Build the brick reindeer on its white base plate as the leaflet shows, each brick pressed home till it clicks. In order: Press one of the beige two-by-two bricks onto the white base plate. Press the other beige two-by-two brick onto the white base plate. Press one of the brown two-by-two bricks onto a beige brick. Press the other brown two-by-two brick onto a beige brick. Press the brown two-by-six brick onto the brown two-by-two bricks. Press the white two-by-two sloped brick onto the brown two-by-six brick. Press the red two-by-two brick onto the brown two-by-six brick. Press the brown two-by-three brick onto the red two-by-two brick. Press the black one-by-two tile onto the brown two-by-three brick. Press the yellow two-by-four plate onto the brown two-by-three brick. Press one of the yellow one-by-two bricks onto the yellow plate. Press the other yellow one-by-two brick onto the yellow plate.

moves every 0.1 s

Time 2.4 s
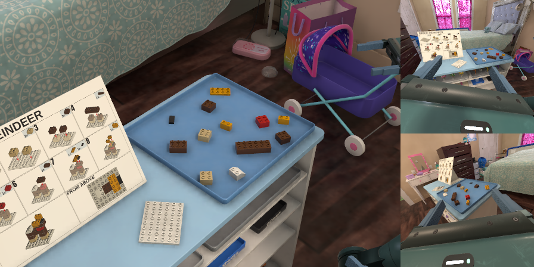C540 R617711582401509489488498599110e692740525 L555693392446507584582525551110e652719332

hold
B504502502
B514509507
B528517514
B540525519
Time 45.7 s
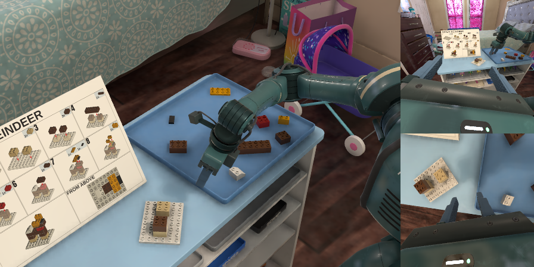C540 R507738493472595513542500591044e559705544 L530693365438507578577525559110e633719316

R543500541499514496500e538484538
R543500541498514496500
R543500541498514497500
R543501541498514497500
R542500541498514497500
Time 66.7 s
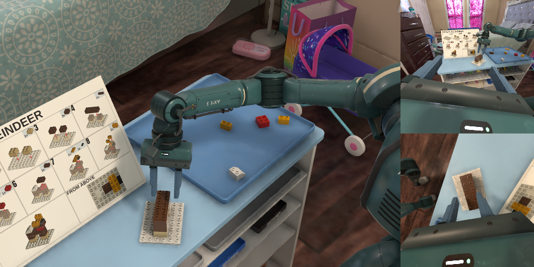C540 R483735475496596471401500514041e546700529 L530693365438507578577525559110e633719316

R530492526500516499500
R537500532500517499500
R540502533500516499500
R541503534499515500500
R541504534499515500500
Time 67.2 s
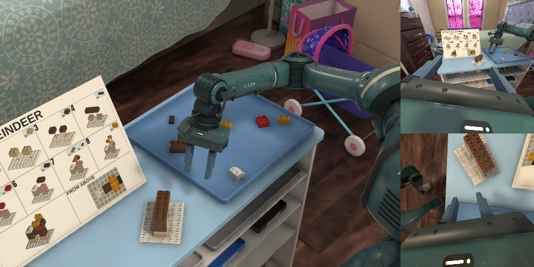C540 R503735492487596473409499542041e564701550 L530693365438507578577525559110e632719316

R541504535500516499500
R540504535500516499500
R540504534500516499500
R540504533499516499500
R536507530499516499500
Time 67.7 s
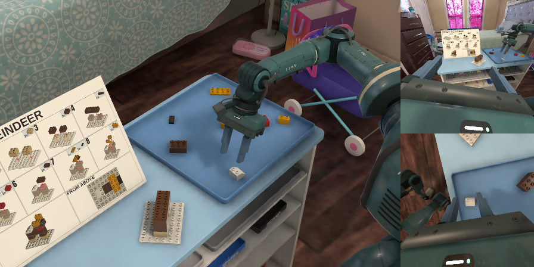C540 R524737510480595478426500567041e591690566 L530693365438507578577525559110e632719316

R529511525500515499500
R518516516500512499500
R508517507500508500500
R502512502500504500500
R500506500
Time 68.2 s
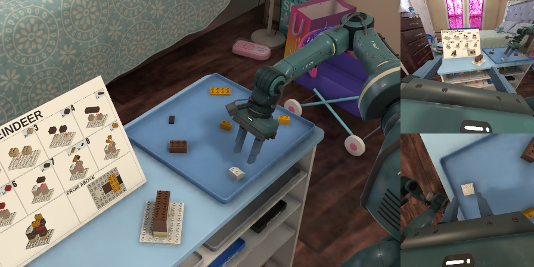C540 R530744516477596482437500578041e603681569 L530693365438507578577525559110e633719316

R499503500
R499502500
hold
hold
R497507499
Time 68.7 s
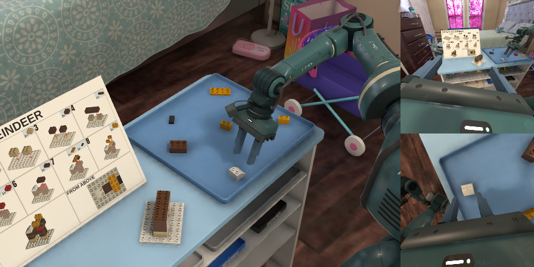C540 R530745516477596482437500578041e603682569 L530693365438507578577525559110e633719316

R494513498
R494515497
R495514498500501500500
R497512498
R497509499
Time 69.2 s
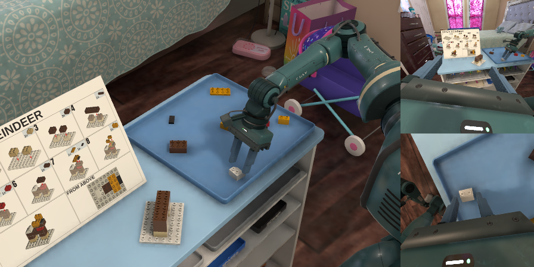C540 R527752515477596482438500578041e600687568 L530693365438507578577525559110e633719316

R498507498
R498507498
R498507499
R499505499
R500503499
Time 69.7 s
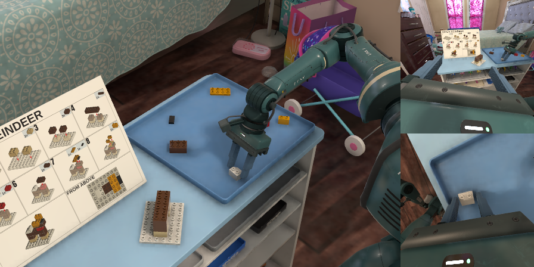C540 R526755514477596482438500578041e598689568 L530693365438507578577525559110e633719316

R500501500
hold
R500500500500500500460
R500500500
hold
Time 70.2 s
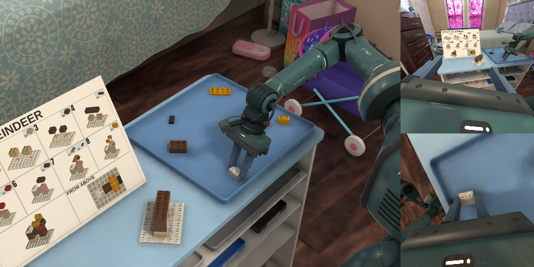C540 R526755514477596482438500578031e598689568 L530693365438507578577525559110e633719316

hold
hold
hold
R500493500
R500484500500501500500
R499477500500505500500
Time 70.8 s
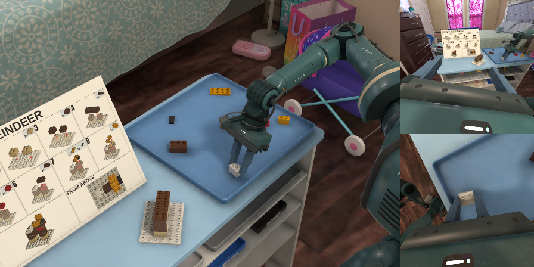C540 R526751514477596482439500579030e598688568 L530693365438507578577525559110e633719316

R498475499500511500500
R495476498500515500500
R493480495500518500500
R491485492500519499500
R489488490500520499500
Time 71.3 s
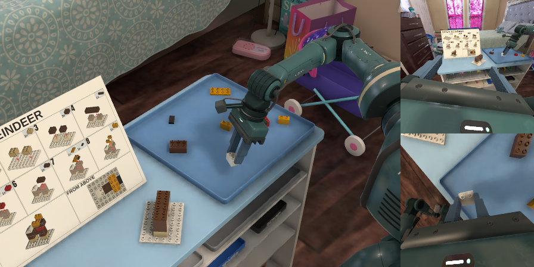C540 R523740511473596489465500594030e595689567 L530693365438507578577525559110e633719316

R487490489500520500500
R486493487500519500500
R484495485501519500500e468516486
R483496483501519500500
R482496483500520500500
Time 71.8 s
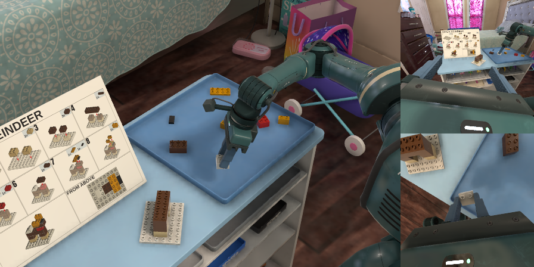C540 R515737504471596500500500600030e580698561 L530693365438507578577525559110e633719316

R482497483500520500500
R482497483500519500500
R483497482500519500500
R483496482500519500500
R483497482500519500500e472502476
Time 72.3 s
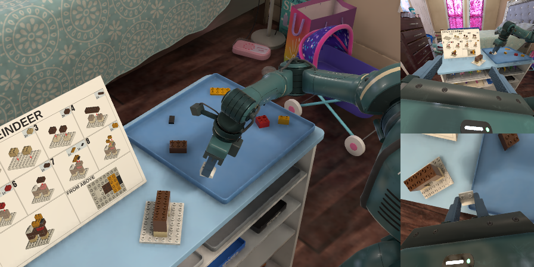C540 R506735494473596510535500594030e563704548 L530693365438507578577525559110e632719316

R483497483500519500500e473491479
R483497483500520501500e474485481
R483497482500519500500e474482480
R483497482500519500500e476480480
R483496482500519500500e477479478
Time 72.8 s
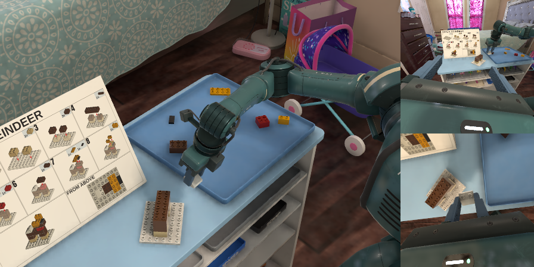C540 R497734485478596520566500575030e550697537 L530693365438507578577525559110e632719316

R484497482500519500500e479479477
R484497482500519500500e480479475
R484497482500520500500e482479474
R484497482500520500500e483483471
R483497482500519500500e486488471
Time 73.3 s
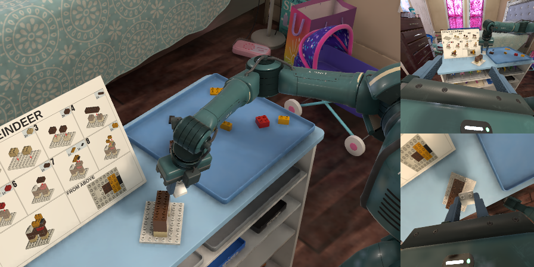C540 R488732475487595526588500547030e539686523 L530693365438507578577525559110e633719316

R484498482500519500500e488488471
R486499483500519500500e490488472
R487500485500519501500
R489502487500519501500
R490506488500519500500
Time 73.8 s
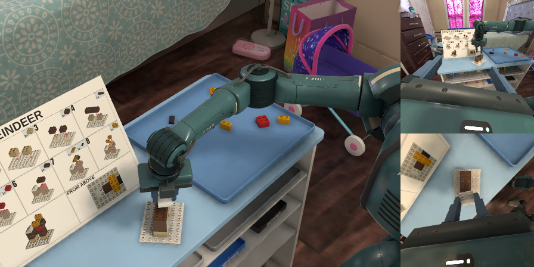C540 R481732467496595529599500513030e534682508 L530693365438507578577525559110e632719316

R491510489500518500500
R494511493500514500500
R498509497500509501500
R499506499
R500504499499501500500
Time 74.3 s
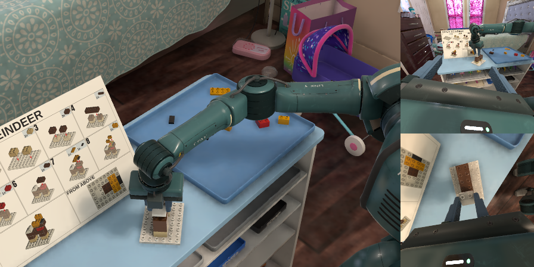C540 R479737465501595530600500495030e533685500 L530693365438507578577525559110e632719316

R500503500
R500502501500500500500
R500501500
R500501499
hold
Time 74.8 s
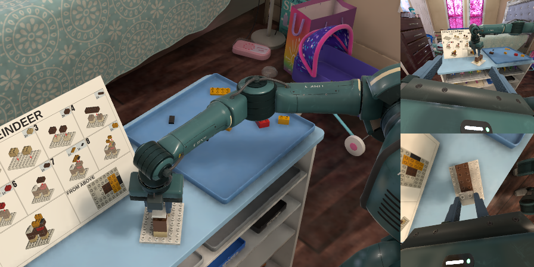C540 R479738465501596529600500494030e533685499 L530693365438507578577525559110e632719316

R500501500
hold
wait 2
R501503501
R501505501501500500500
R500505501
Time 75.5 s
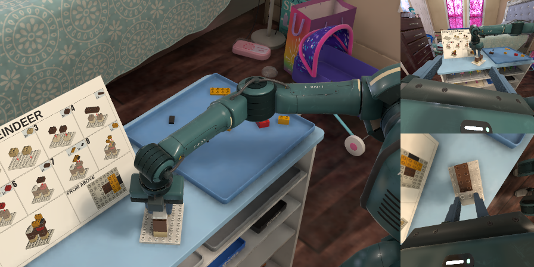C540 R479739465501595530600500494030e533686500 L530693365438507578577525559110e632719316

hold
R500502500
R500503499
R500504499
R500505499
R500508500
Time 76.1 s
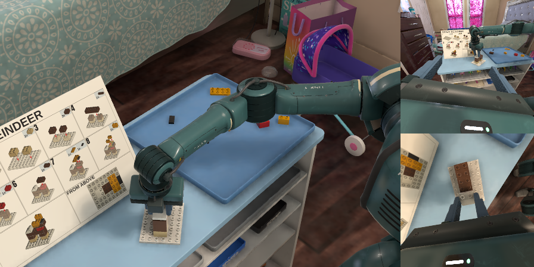C540 R479740465501595531600501494030e533686499 L530693365438507578577525559110e632719316

R500511500
R500513500
R500513500
R500514500498500499500
R500513500
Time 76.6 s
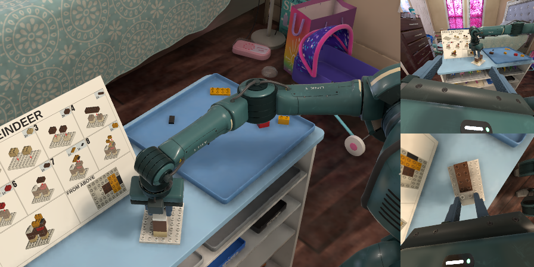C540 R479740465501595531600501494031e533687499 L530693365438506578577525559110e632719316

R500508500499500499500
R500503500
R500502500
hold
hold
R500501500
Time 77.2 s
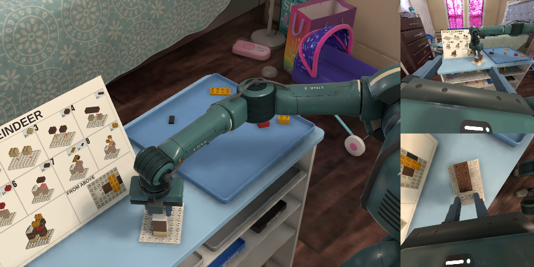C540 R479740465501595531600500494030e533686499 L530693365438507578577525559110e632719316

R500500500500500500511
hold
hold
hold
R500499500
R500493500
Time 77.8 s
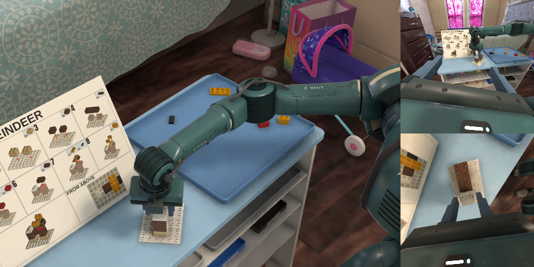C540 R479740465501595531600500494041e533686499 L530693365438507578577525559110e632719316

R501485501
R505475506500499500500
R511471515500497500503e503483525
R519480529500496500500e507478542
R528494540500495499500e514478553 Le500499500
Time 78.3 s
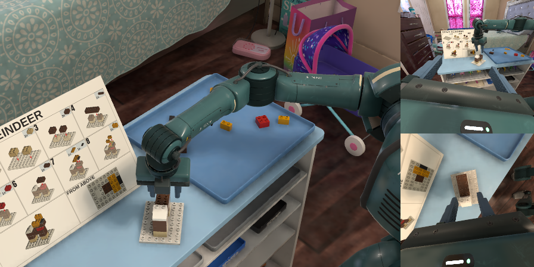C540 R484729471500595530600501498044e534679509 L530693365438506578577525559110e632719316

R533503545500495499500e519487556
R534505545500496499500e523495553
R533505545500496499500
R533505545500496499500
R533505545500496499500
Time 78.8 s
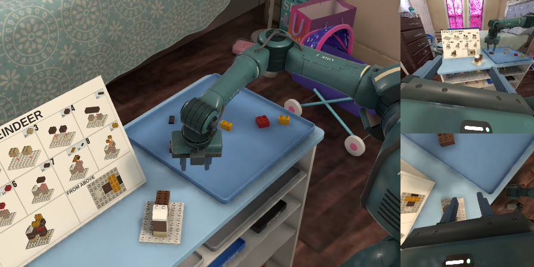C540 R501731495497595530600501506044e547676537 L530693365438507578577525559110e632719316

R533505545500496499500
R532505545500496499500
R532505545500496499500
R533505544500496499500
R533505544501496500500
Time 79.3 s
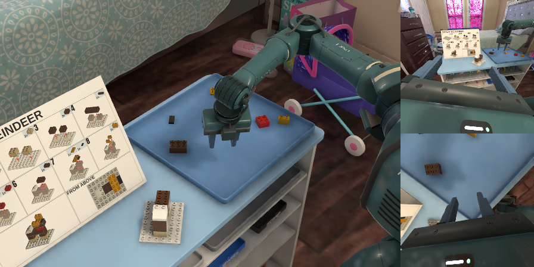C540 R518733518496595530599500514044e569677558 L530693365438507578577525559110e632719316

R532504544501496500500
R531504544500496500500
R531504544500496500500
R532504544500495499500
R532504544500495499500
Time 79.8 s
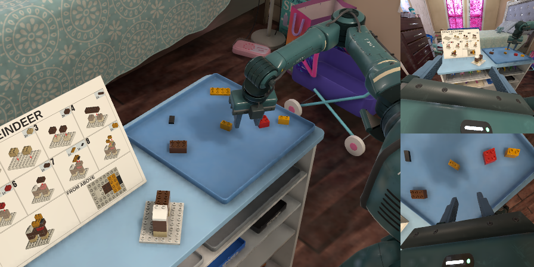C540 R535735542493595529598500522044e599678569 L530693365438507578577525559110e632719316

R531505544500496500500
R529509543501496500500
R525513540501496500500
R516516529500497500500
R507516517500498500500
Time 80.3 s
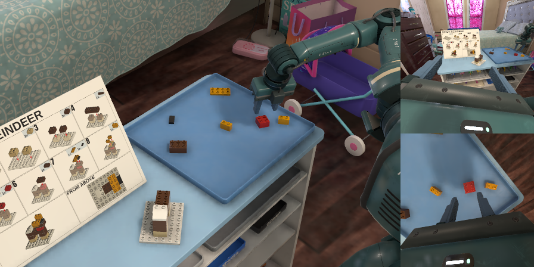C540 R549741563491595529596500529044e624677568 L530693365438507578577525559110e632719316

R501511507
R500506503
R500503501
R500502500
hold
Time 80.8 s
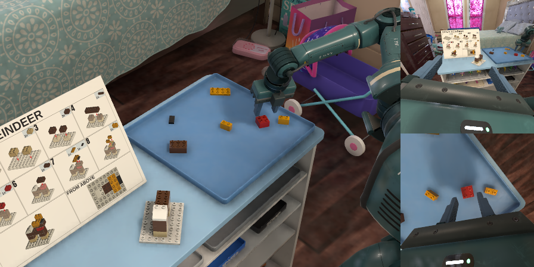C540 R549744565491595529595500530044e625677568 L530693365438507578577525559110e633719316

hold
hold
R499506501
R499513503
R499518504
R500518504
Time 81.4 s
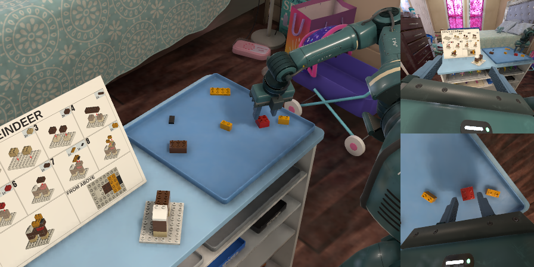C540 R549749566491595530595500530044e623677569 L530693365438507578577525559110e633719316

R499515504
R499512504
R499509503
R500506501
hold
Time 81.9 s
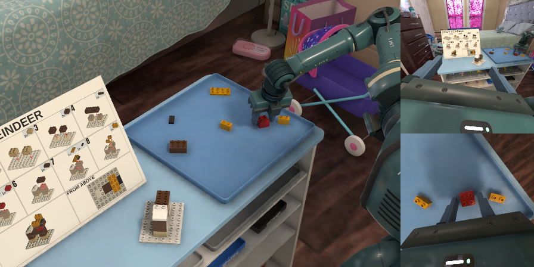C540 R548755567491595530595500530044e621677569 L530693365438507578577525559110e633719316

hold
R500500501499500500460
R500500501499500500460
R500500500500500500462
hold
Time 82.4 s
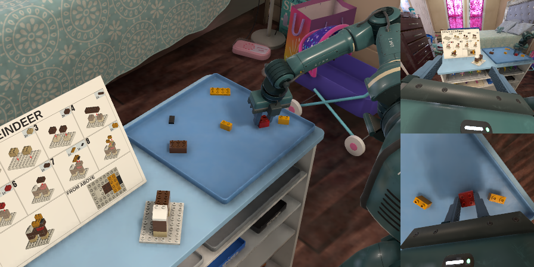C540 R548755568491595529595500530031e621677569 L530693365438507578577525559110e633719316

hold
hold
R500493500e504502500
R499483500500499500500e507502500
R496469496500495500500e509502499
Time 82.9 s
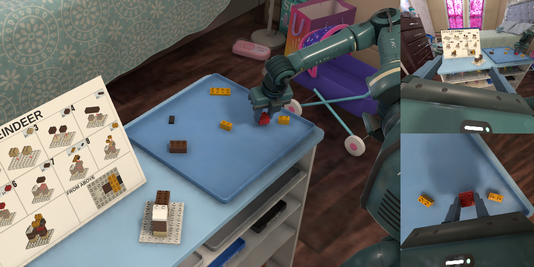C540 R548750567491595529595500531030e623678569 L530693365438507578577525559110e632719316

R491461490500490500500
R482465478500486500500
R474476467500483500500
R468486460500483500500
R465490457500484500500
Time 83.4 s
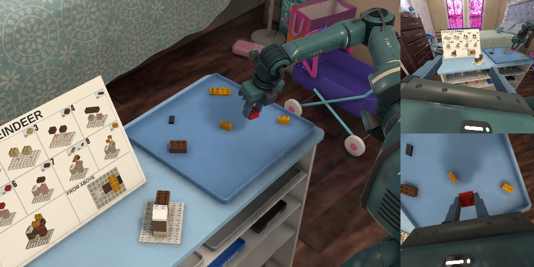C540 R536736552483595525583500555030e615678570 L530693365438507578577525559110e632719316

R464492455500484500500
R465493455500484500500
R465494456500484500500
R465494456500484501500e451497490
R465493455500485501500e452496487
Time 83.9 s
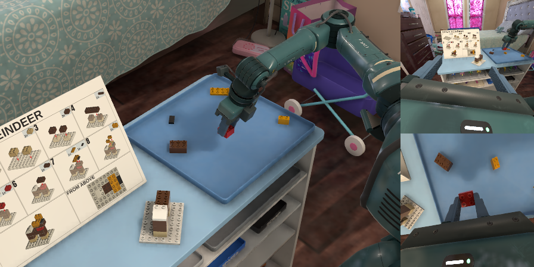C540 R517733528477595520564500577030e589678567 L530693365438507578577525559110e633719316

R465492455500485501500e453496484
R465493455499484500500e455498479
R465493455499484500500e457496477
R465493455500484500500e459497475
R465493456500484501500e461497472
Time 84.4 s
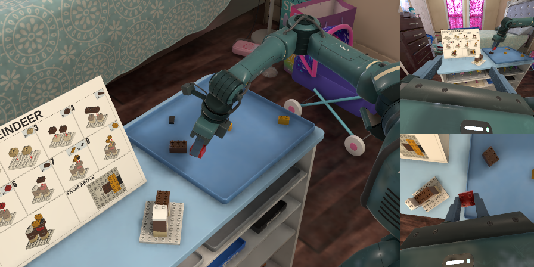C540 R498729504473595512539499592030e565676555 L530694365438507578577525559110e633719316

R465493455500484501500e463496469
R466493456500485501500
R468497458500484500500
R472502463499484500500
R480510474499487501500
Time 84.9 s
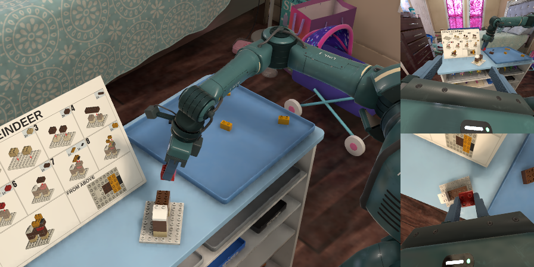C540 R482728483470595504512500599030e548676538 L530693365438507578577525559110e632719316

R489514486499491501500
R496512495
R499507499
R500503500
R501502500
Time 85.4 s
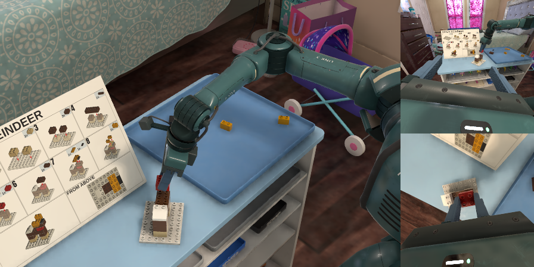C540 R480732481470595501506500600030e546678536 L530693365438507578577525559110e632719316

hold
R500501500
hold
R500501500
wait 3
R499507501501500500500
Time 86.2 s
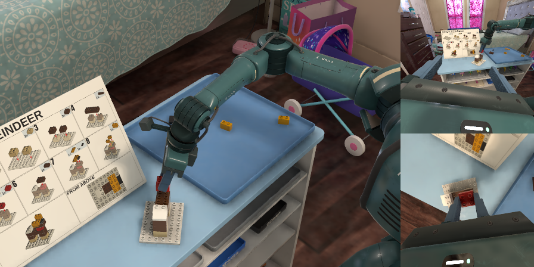C540 R480733481470595501506500600030e546678536 L530693365438507578577525559110e632719316

R499513501
R499515501
R498512501
R499508500
R500504500
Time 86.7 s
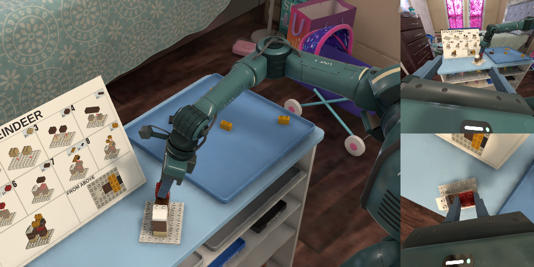C540 R479739481470595502506499600030e546681535 L530693365438507578577525559110e632719316

R501502500
R500502500
R500503500
R500504500
R500506500
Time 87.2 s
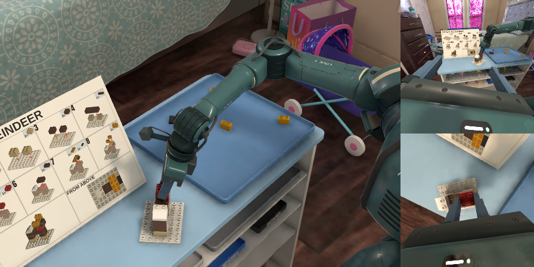C540 R480740481469595502506499600030e546682535 L530693365438507578577525559110e632719316

R500509500
R500512500
R500513500
R500512500
hold
R501507500
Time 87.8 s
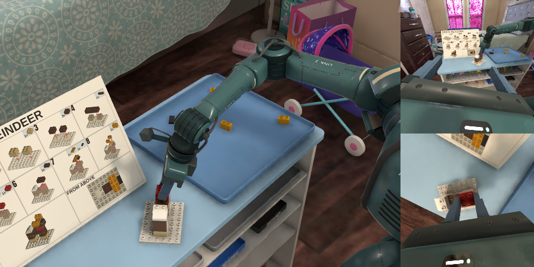C540 R480740481469595502506499600030e546682535 L530693365438506578577525559110e632719316

R501502500
R501501500
R500500500
hold
hold
R500504500
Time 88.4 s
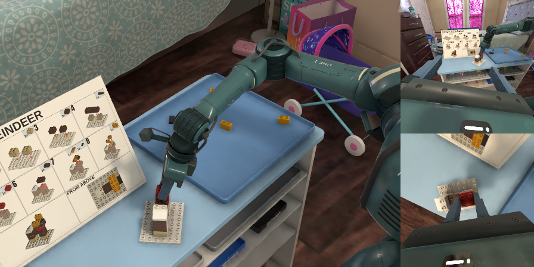C540 R480740481469595502506499600030e546682535 L530693365438507578577525559110e632719316

R500508500
R500511500
R500514500
R500515500
R501514500
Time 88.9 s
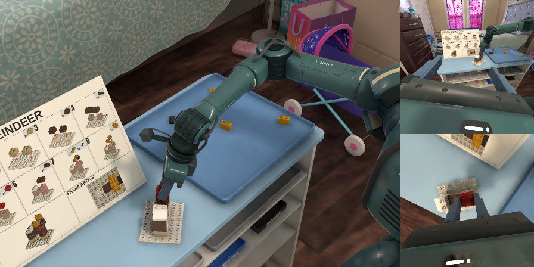C540 R479741481468595502506499600031e546682535 L530693365438506578577525559110e632719316

R501508501
R501501501
R501500500
hold
R500500500
hold
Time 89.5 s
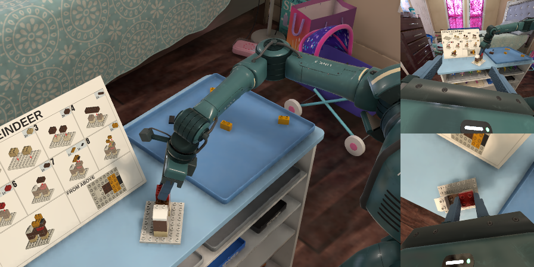C540 R480740481469595502506499600030e546682535 L530693365438507578577525559110e632719316

R500500500501500500511
hold
hold
hold
R500499500
R500492500
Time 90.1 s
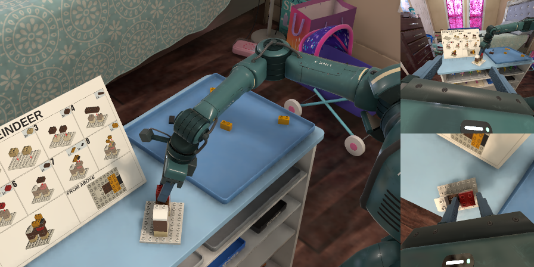C540 R480740481469595503506498600041e546682535 L530693365438507578577525559110e632719316

R500484501
R500477503500506500500e500486501
R500476506500513500518
R501483512500518501500
R502493520500520501500
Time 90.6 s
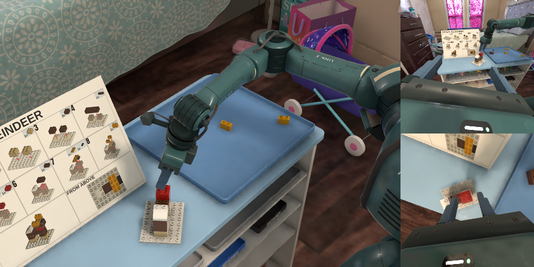C540 R480730484470595508522499598051e546677535 L530693365438507578577525559110e633719316

R503499525500520500500
R503501526500520500500
R503504527500520501500
R504506529501520501500
R504506530501520500500
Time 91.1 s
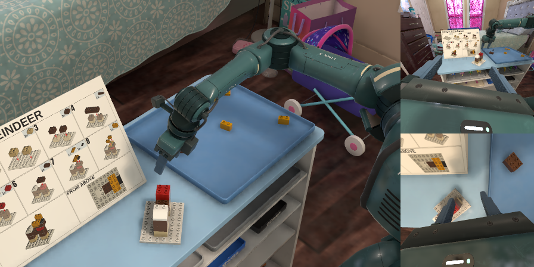C540 R482731498473594518556500583059e549677540 L530693365438507578577525559110e633719316

R504505530500520500500
R504505531500520500500
R504506531501520500500
R504506530501520500500
R504506529501520500500
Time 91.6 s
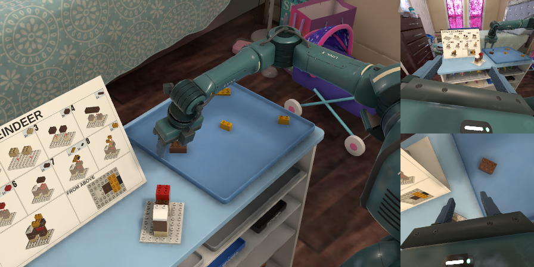C540 R484734514482594528582499557059e553679544 L530693365438507578577525559110e633719316

R504505529501520501500
R504506527501520501500
R504507525500520500500
R504508523500520500500e502500502
R504511523501520500500
